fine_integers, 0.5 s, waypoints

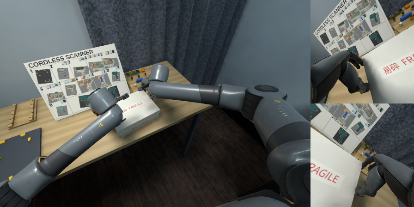R 679 -108 75, 1 -5 -100, 97 23 0, 37, tips 15 11 123, 27 85 125, 6 44 74, -13 40 66. L 575 121 82, -1 1 -100, -87 -49 0, 58, tips 14 -10 123, 27 -84 125, 6 -84 125, -13 -41 66. Base. Camera 128 -18 611, 65 -15 -74, -22 -97 0
67913,-10825,7541,19286,24289,-483,3672,1515,1093,12305,2700,8453,12459,560,4378,7404,-1312,4027,6589,57508,12059,8192,-27053,15832,170,5753,1420,-1028,12334,2696,-8420,12478,560,-8441,12466,-1316,-4066,6568,0,0,0

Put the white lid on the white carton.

67613,-10449,6685,19091,24452,-488,3748,1653,1035,12333,2670,8344,12461,560,4381,7327,-1315,4026,6555,57480,11641,7290,-27033,16009,117,5900,1688,-954,12357,2683,-8482,12480,560,-8399,12474,-1322,-4065,6493,-4,0,-4
